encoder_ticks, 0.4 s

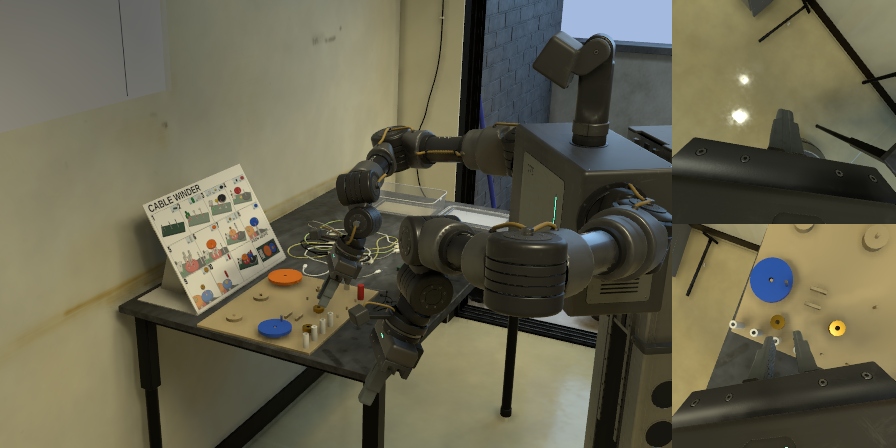R joints 76 53 -91 119 -70 -37 -30, 514 -326 88, 44 -1 -90, -2 -100 0, 26. L joints 104 47 -105 129 -77 -20 -9, 507 291 202, 42 0 -91, 0 -100 0, 0. Torso joints 711. Base. Camera 699 1454 925, -11 -93 -34, -99 12 0
2911,2656,1010,3404,1247,1630,1711,26,3230,2579,851,3514,1178,1817,1944,0,711,0,0,2048

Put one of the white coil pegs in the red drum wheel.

2884,2632,1014,3368,1290,1637,1637,26,3230,2580,851,3514,1178,1817,1942,0,711,0,0,2048
